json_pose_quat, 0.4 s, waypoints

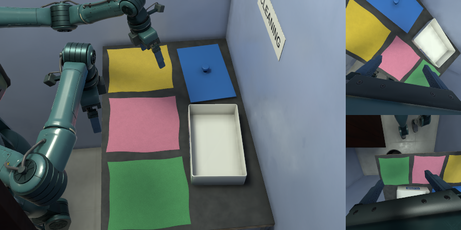R 378 -174 355, 0 0 -100, 0 100 0, 110. L 601 59 286, 22 -10 -97, 26 -95 16, 110. Base. Camera 399 -861 1206, 17 58 -80, 96 -28 0
{"right": {"position": [0.378, -0.174, 0.355], "rotation": [0.000, 0.000, 1.000, 0.000], "gripper": 0.110}, "left": {"position": [0.601, 0.059, 0.286], "rotation": [0.065, 0.983, 0.138, 0.104], "gripper": 0.110}, "base": [0.000, 0.000, 0.000]}

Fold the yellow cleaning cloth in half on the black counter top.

{"left": {"position": [0.602, 0.059, 0.287], "rotation": [0.063, 0.983, 0.139, 0.105]}, "base": [0.032, 0.008, 0.123]}
